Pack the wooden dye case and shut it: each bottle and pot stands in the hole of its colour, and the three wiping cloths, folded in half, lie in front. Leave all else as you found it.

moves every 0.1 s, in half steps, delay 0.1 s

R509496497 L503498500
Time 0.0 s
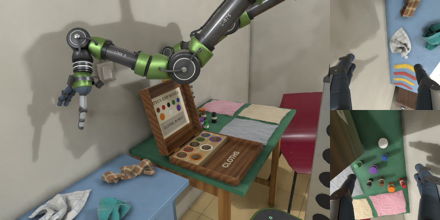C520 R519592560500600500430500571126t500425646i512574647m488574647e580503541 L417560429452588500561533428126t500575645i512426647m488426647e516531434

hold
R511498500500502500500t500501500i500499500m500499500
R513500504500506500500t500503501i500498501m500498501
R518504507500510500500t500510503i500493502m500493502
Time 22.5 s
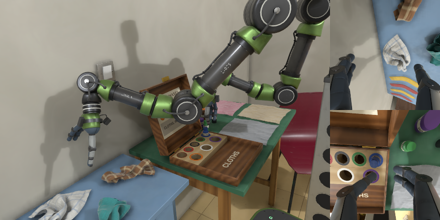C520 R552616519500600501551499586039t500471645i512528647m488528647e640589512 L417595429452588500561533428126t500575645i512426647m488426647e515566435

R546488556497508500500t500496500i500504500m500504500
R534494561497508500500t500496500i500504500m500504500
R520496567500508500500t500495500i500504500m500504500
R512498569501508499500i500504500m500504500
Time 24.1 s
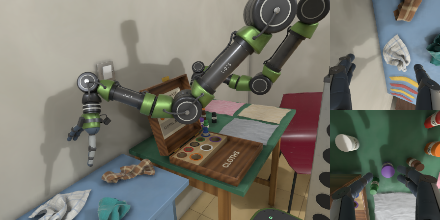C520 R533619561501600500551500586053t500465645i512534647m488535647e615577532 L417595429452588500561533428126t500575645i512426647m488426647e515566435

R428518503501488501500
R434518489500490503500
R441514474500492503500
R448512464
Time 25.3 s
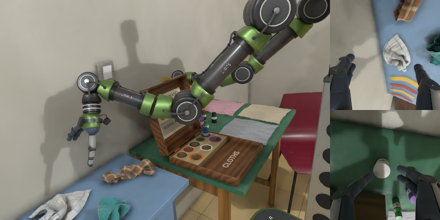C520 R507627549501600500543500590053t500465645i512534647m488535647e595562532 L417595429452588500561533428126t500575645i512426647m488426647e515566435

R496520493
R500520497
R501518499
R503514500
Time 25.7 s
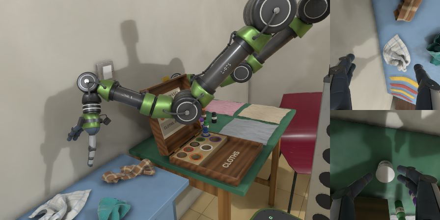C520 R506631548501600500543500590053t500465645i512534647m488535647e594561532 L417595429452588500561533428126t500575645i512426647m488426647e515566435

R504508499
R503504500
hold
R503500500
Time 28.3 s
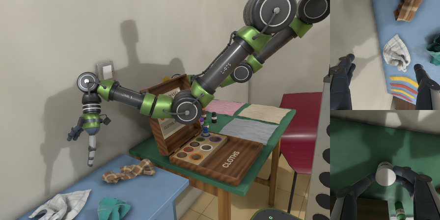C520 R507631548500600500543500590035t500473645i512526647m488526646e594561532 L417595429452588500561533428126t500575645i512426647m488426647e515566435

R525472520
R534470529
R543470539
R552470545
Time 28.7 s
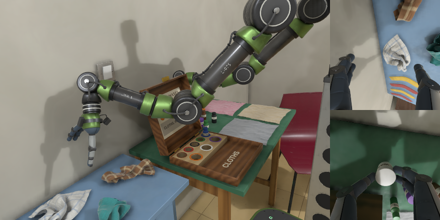C520 R512626553500600500543500590035t500473645i512526647m488526646e598565533 L417595429452588500561533428126t500575645i512426647m488426647e515566435

R557466545500502500500
R564462543500504500500
R572458536500508500500
R576454529500510500500
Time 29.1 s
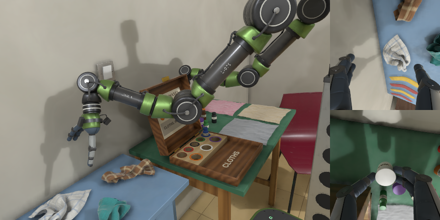C520 R522620560500600500545500589035t500473645i512526647m488526646e606570535 L417595429452588500561533428126t500575645i512426647m488426647e515566435

R580458511500512500500
R584462494500512500500
R585472473501510499500
R586478456500510497500
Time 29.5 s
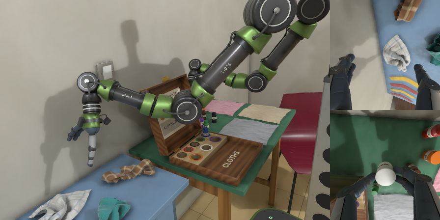C520 R535613560499600500551500586035t500473645i512526647m488526646e617578532 L417595429452588500561533428126t500575645i512426647m488426647e515566435

R583486442499508499500
R579490432499508499500
R575494425500506500500
R571496420500506500500
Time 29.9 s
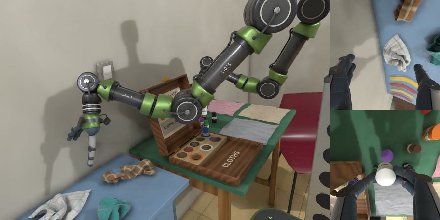C520 R548612550500600500555500584035t500473645i512526647m488526646e629585523 L417595429452588500561533428126t500575645i512426647m488426647e515566435

R566498419500506500500
R561500416
R552502413499504499500
R540504411
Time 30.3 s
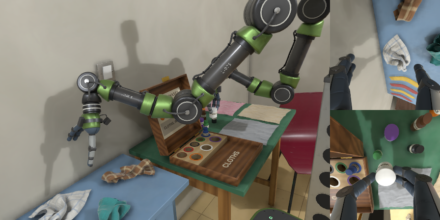C520 R559612535500600501557500582035t500473645i512526647m488526646e641589515 L417595429452588500561533428126t500575645i512426647m488426647e515566435

R520506408
R504508407
R489512402
R482512401
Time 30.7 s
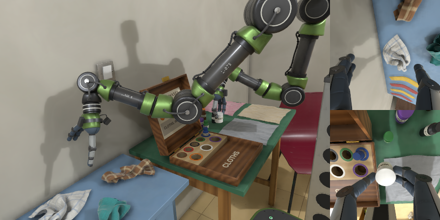C520 R560613519500600500558500582035t500473645i512526647m488526646e647590510 L417595429452588500561533428126t500575645i512426647m488426647e515566435

R472514402
R466514405
R456514409
R450514414
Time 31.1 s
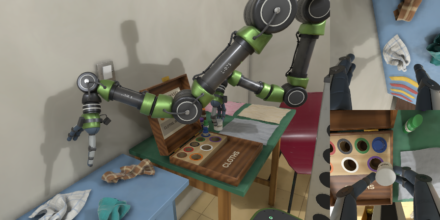C520 R554616503501600500558499582035t500473645i512526647m488526646e645590508 L417595429452588500561533428126t500575645i512426647m488426647e515566435

R443514419
R440514424
R444514431
R451516441
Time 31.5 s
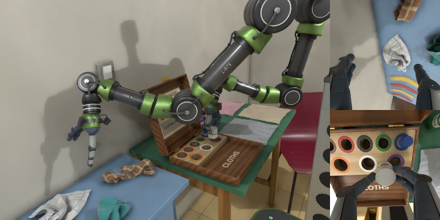C520 R544619490501600500558499582035t500473645i512526647m488526646e637589506 L417595429452588500561533428126t500575645i512426647m488426647e515566435

R462516456
R474516467
R483516480
R490512487
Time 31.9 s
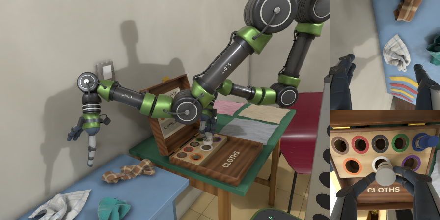C520 R538622483501600500558500582035t500473645i512526647m488526646e632587505 L417595429452588500561533428126t500575645i512426647m488426647e515566435

R496508493
R499506496
hold
hold
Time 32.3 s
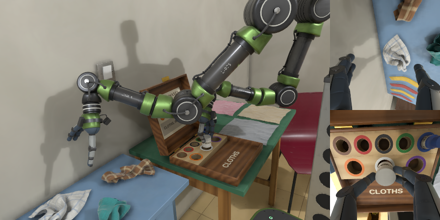C520 R537623482500600500558500582035t500473645i512526647m488526646e631587504 L417595429452588500561533428126t500575645i512426647m488426647e515566435

hold
R501500501
hold
R500502500
R500502500
R500504500
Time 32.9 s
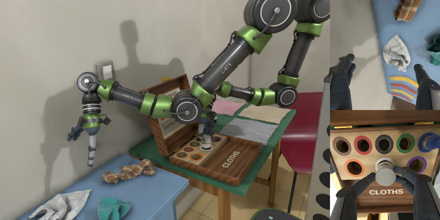C520 R537624482500600500558500582035t500473645i512526647m488526646e631587504 L417595429452588500561533428126t500575645i512426647m488426647e515566435

R503504500
R503506500
R503508500
R503510500
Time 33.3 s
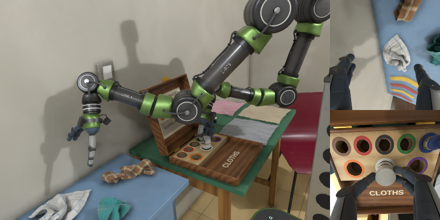C520 R537625482500600500558500582035t500473645i512526647m488526646e631587504 L417595429452588500561533428126t500575645i512426647m488426647e515566435

R503510500
R503510500
R503512500
R503514500
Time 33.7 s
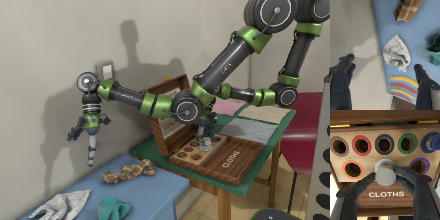C520 R537627482500600500558500582035t500473645i512526647m488526646e632587504 L417595429452588500561533428126t500575645i512426647m488426647e515566435

R503514500
R503512500
R503512500
R503512500
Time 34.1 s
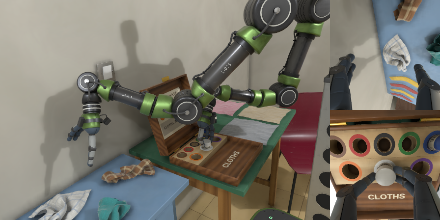C520 R537629482500600500558500582035t500473645i512526647m488526646e632587504 L417595429452588500561533428126t500575645i512426647m488426647e515566435

R501510499
R501506499
hold
hold
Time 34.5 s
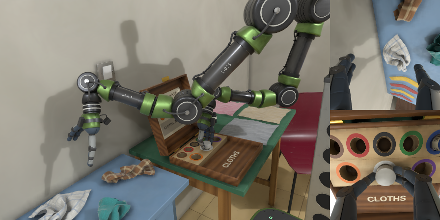C520 R537631482500600500558500582035t500473645i512526647m488526646e632587504 L417595429452588500561533428126t500575645i512426647m488426647e515566435

hold
Rt500505499i500495499m500496499
Rt500501500i500499500m500499500
Rt500498500i500502500m500502500
Rt500497500i500503500m500503500
R503500500501500499500t500496500i500504500m500504500
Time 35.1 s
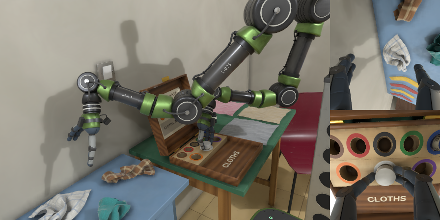C520 R537631482500600500558500582040t500471645i512527647m488528646e632587504 L417595429452588500561533428126t500575645i512426647m488426647e515566435

Rt500494500i500507500m500506500
hold
hold
hold
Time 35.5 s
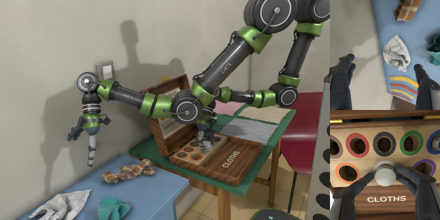C520 R537631482501600501558499582051t500465645i512534647m488534646e632587504 L417595429452588500561533428126t500575645i512426647m488426647e515566435

hold
R501494501
R501488501t500500501
R503480500
R503472500
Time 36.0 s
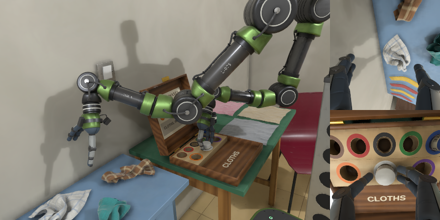C520 R537630482501600501558499582052t500465646i512534647m488534646e632587504 L417595429452588500561533428126t500575645i512426647m488426647e515566435

R503468500
R503470500
R503480500
R503488500
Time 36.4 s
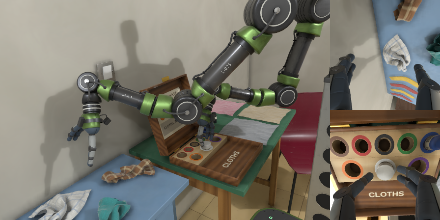C520 R537625482501600501558499582051t500465646i512534647m488534646e631587504 L417595429452588500561533428126t500575645i512426647m488426647e515566435

hold
hold
hold
R507498504
R511494509t500499500
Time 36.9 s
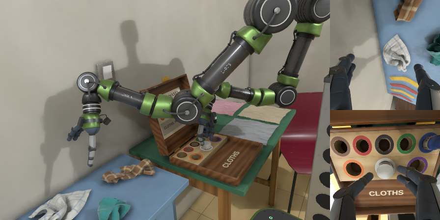C520 R537625482501600501558499582051t500465646i512534647m488534646e631587504 L417595429452588500561533428126t500575645i512426647m488426647e515566435

R521490519
R529484527i500501500m500501500
R542478540499500501500
R550474552
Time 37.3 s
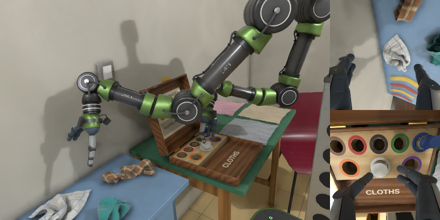C520 R541622486501600500558499582053t500464646i512534647m488534646e635588505 L417595429452588500561533428126t500575645i512426647m488426647e515566435

R557474565
R560476573
R557482581
R555488586
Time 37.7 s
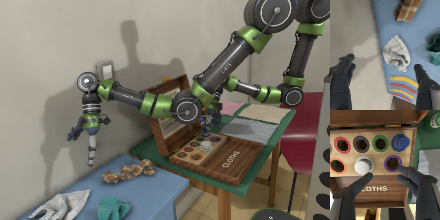C520 R550619498500600500558500582053t500464646i512535647m488534646e643590508 L417595429452588500561533428126t500575645i512426647m488426647e515566435

R551492590
R547494591
R540496595
R530498597
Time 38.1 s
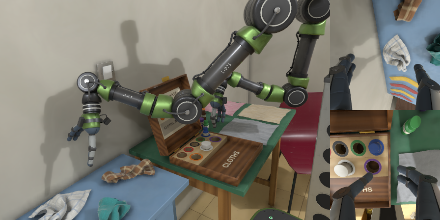C520 R558618514500600499558500582053t500464646i512535647m488534646e648590509 L417595429452588500561533428126t500575645i512426647m488426647e515566435

R518500599
R508502601
R497502600
R489504597
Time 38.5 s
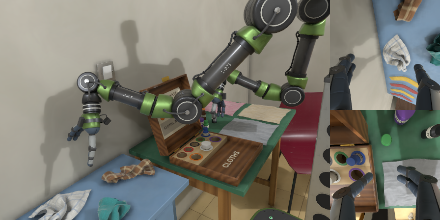C520 R560618531500600499558500582053t500464646i512535647m488534646e645590512 L417595429452588500561533428126t500575645i512426647m488426647e515566435

R475504592
R462506584
R449508577
R442512570
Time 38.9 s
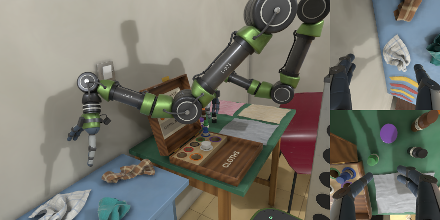C520 R554619546501600499558500582053t500464646i512535647m488534646e636588519 L417595429452588500561533428126t500575645i512426647m488426647e515566435

R444516560
R451522550
R461526538
R470530529
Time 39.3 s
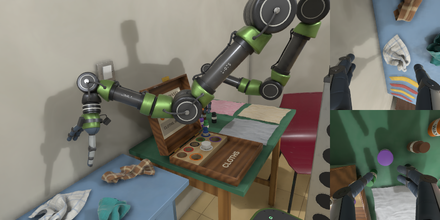C520 R544623556501600499558500582053t500464646i512535647m488534646e627584526 L417595429452588500561533428126t500575645i512426647m488426647e515566435

R480532519
R486532514
R494530508
R499526504
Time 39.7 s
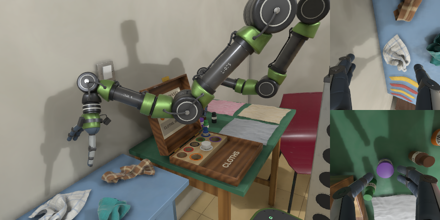C520 R541628558501600500558500582053t500464646i512535647m488534646e624583527 L417595429452588500561533428126t500575645i512426647m488426647e515566435

R501522501
R503518500
R503512500
R503506500
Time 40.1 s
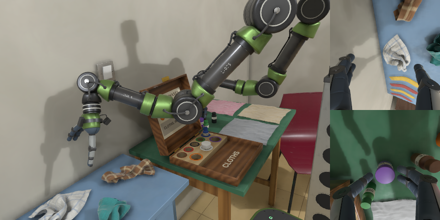C520 R541632558501600500558500582053t500464646i512535647m488534646e625583527 L417595429452588500561533428126t500575645i512426647m488426647e515566435

hold
hold
Rt500505500i500496500m500496500
Ri500495500m500495500
Rt500505500i500495500
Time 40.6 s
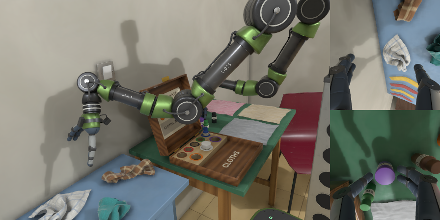C520 R541632558501600500558500582050t500466646i512533647m488533646e625583527 L417595429452588500561533428126t500575645i512426647m488426647e515566435

Rt500506500i500495500m500495500
Rt500506500i500495500m500495500
Rt500506500i500495500m500495500
Rt500500499i500495500m500495500
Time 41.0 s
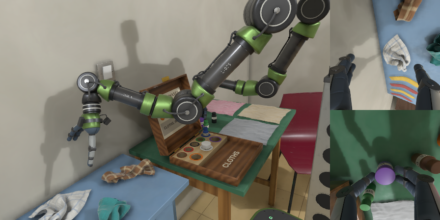C520 R541632558501600500558500582038t500472646i512528647m488528646e625583527 L417595429452588500561533428126t500575645i512426647m488426647e515566435

Rt500503499i500498500m500499500
R503500500t500508498i500496499m500496499
Rt500513497i500494498m500495499
Rt500513496i500492497m500493498
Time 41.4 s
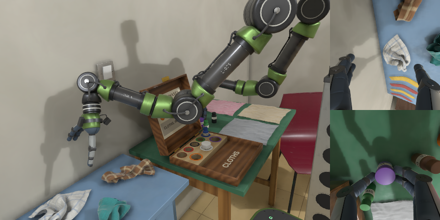C520 R541632558500600500558500582036t500473646i512527647m488526647e625583527 L417595429452588500561533428126t500575645i512426647m488426647e515566435

Ri500491498m500492498
Ri500490498m500491498
hold
hold
